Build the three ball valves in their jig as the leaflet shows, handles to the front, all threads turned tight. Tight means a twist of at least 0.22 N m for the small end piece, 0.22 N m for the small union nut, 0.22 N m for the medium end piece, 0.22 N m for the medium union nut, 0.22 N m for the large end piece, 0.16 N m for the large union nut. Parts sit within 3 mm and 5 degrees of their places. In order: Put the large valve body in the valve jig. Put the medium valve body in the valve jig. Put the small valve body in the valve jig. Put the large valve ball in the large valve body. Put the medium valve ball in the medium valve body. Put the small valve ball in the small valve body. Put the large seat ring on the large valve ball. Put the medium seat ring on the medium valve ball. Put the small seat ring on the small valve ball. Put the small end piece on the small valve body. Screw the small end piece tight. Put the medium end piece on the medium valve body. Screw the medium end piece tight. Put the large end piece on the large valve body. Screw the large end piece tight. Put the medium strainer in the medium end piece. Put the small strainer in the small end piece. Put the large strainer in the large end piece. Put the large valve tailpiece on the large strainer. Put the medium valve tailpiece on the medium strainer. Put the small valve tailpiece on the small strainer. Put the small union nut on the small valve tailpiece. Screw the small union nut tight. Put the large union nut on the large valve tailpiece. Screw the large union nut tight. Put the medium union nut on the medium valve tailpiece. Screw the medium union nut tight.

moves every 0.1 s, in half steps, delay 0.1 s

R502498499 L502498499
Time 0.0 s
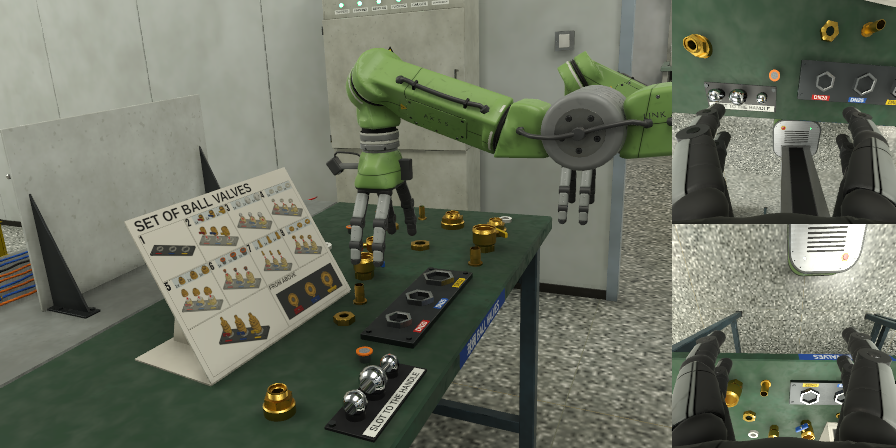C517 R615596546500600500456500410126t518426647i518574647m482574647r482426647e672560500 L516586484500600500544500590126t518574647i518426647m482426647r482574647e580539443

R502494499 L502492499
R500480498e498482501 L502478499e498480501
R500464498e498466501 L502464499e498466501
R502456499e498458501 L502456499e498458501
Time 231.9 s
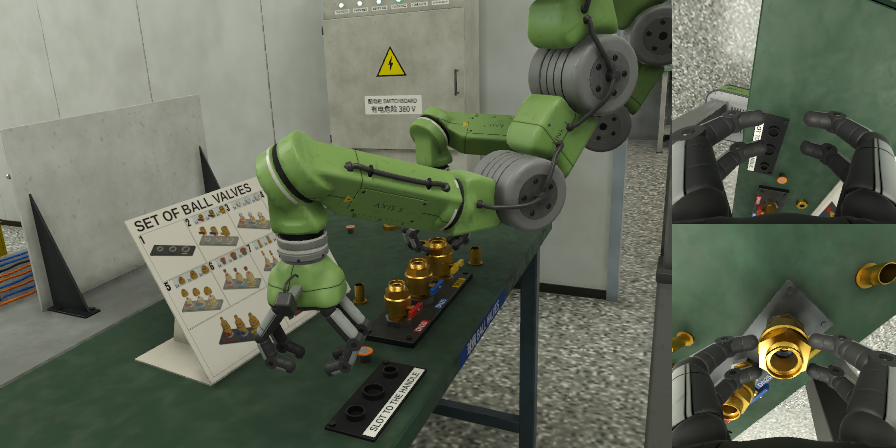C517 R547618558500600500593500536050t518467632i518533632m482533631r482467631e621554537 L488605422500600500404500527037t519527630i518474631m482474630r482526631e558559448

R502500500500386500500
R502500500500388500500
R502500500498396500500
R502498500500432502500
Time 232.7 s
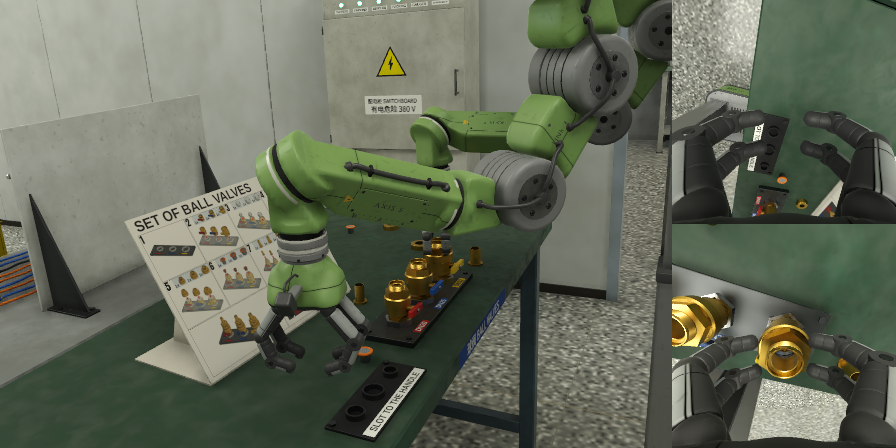C517 R547618558500600500518500598050t518467632i518533632m482533631r482467631e621551537 L488605422500600500404500527037t519527630i518474631m482474630r482526631e558559448

hold
hold
R502500500
hold
R502500500
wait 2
Rt500506499i500495499m500495499r500505499
Rt500510499i500490499
R502498500500502502500
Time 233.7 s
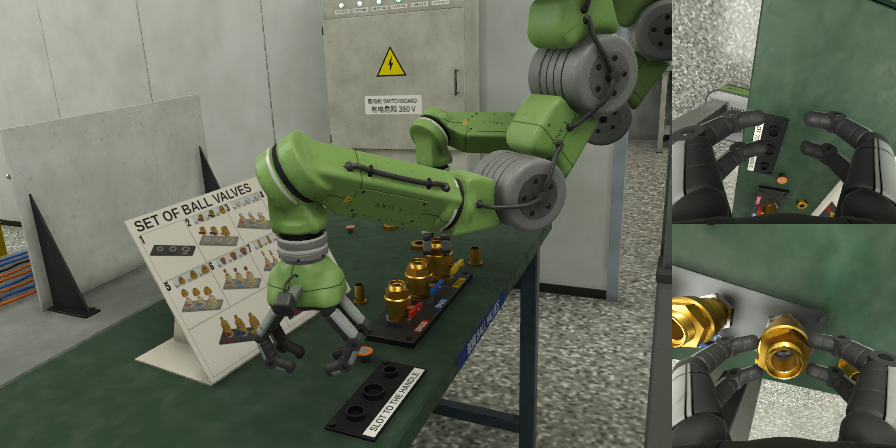C517 R547618558500600500518500598045t518470631i518531632m482531631r482469631e621551537 L488605422500600500404500527037t519527630i518474631m482474630r482526631e558559448

Rt500497500i500499499m500499500r500505500
R504500501500502500500r500505500
Rt500504498i500495498m500496499r500503499
R502500500500502500500t500510496i500488495m500490496r500509496
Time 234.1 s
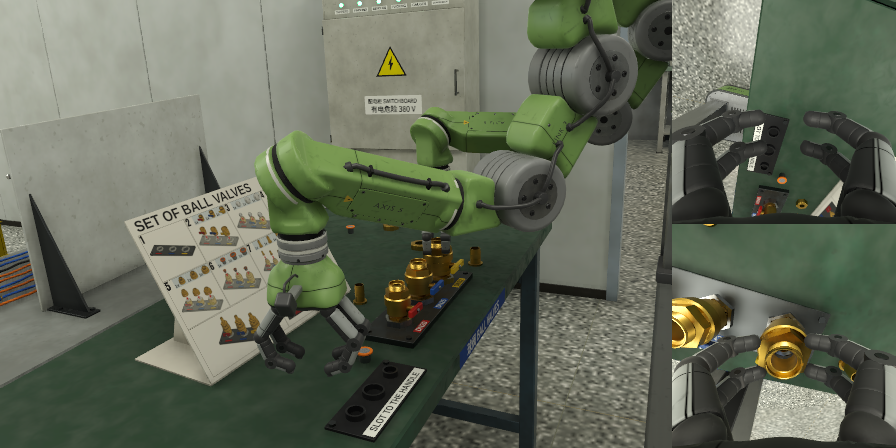C517 R547618558500600500519500598044t518469631i518529631m482530631r482473631e622551537 L488605422500600500404500527037t519527630i518474631m482474630r482526631e558559448

R502498500500508500500t500514495i500482492m500484493r500514493
R502498500500532500500t500513495i500481492m500483493r500516493
R502500500500562500500t500511496i500483493m500487495r500514494
R502500500500590500500t500509497i500486495m500489497r500511496
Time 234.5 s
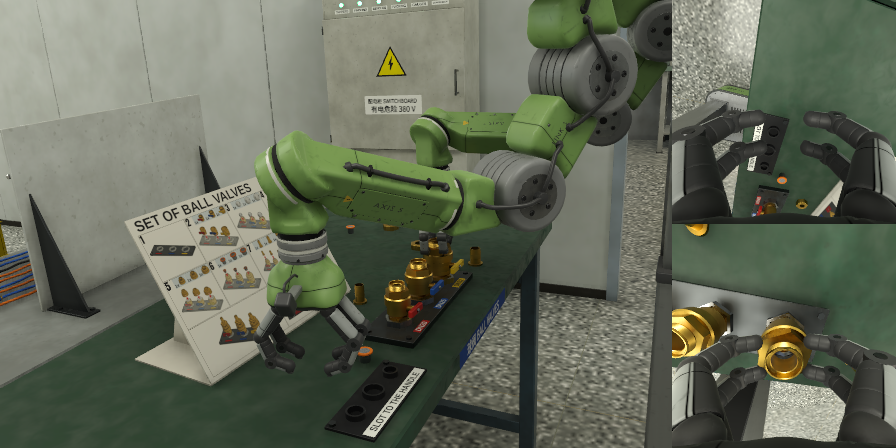C517 R547618558500600500535500594040t519472631i518528631m482528630r482473630e621551537 L488605422500600500404500527037t519527630i518474631m482474630r482526631e558559448

R502500500500610500500t500510497i500484494m500488496r500513495
R502500500500618500500t500511496i500483493m500486495r500514494
R502500500500620500500t500512495i500481492m500485494r500516493
R502500500500620498500
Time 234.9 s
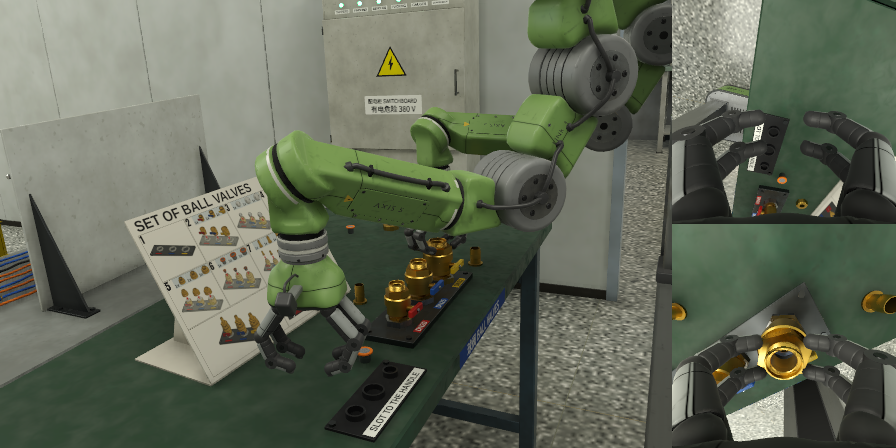C517 R547618558499600500591501541039t519472631i518527631m482528630r482473630e622554537 L488605422500600500404500527037t519527630i518474631m482474630r482526631e558559448

R502500500500620498500
R502500500500620500500
R502500500500618500500
R502500500500600500500
